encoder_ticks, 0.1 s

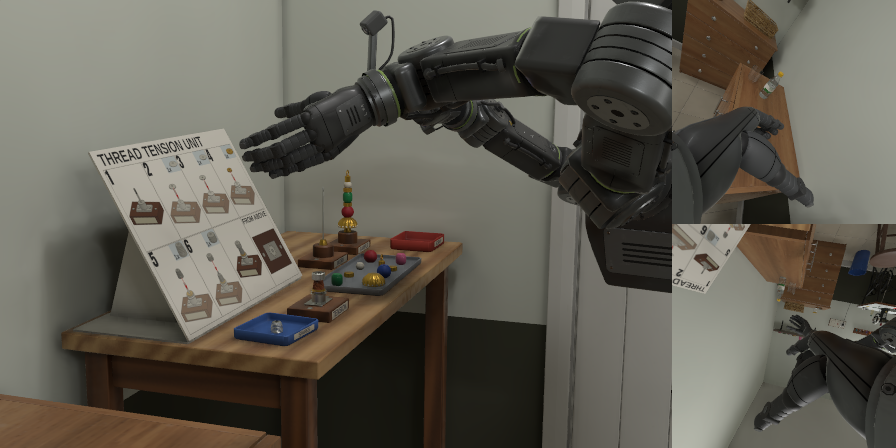R joints 66 41 -56 122 -54 10 -7, 459 36 360, 42 57 71, -32 82 -47, 61, tips 13 -11 103, 13 89 104, 5 37 63, -9 33 56, -18 33 50. L joints 46 125 -27 142 -125 75 6, 388 468 318, 96 15 -24, 22 -92 33, 81, tips 13 10 103, 18 -89 104, 3 -89 105, -11 -90 102, -24 -88 86. Torso joints 646. Base. Camera -281 1354 409, 54 -83 -18, -84 -54 0
2802,2515,1414,3436,1435,2166,1971,61,13,-11,103,13,89,104,5,37,63,-9,33,56,-18,33,50,2566,3468,1743,3664,629,2903,2122,81,13,10,103,18,-89,104,3,-89,105,-11,-90,102,-24,-88,86,646,0,0,2048

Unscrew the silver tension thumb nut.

2857,2539,1321,3443,1772,1974,2293,61,13,-10,103,14,89,104,5,36,63,-9,34,56,-18,33,50,2566,3468,1743,3665,628,2902,2122,81,13,10,103,18,-89,104,3,-89,105,-11,-90,102,-24,-88,86,646,0,0,2048
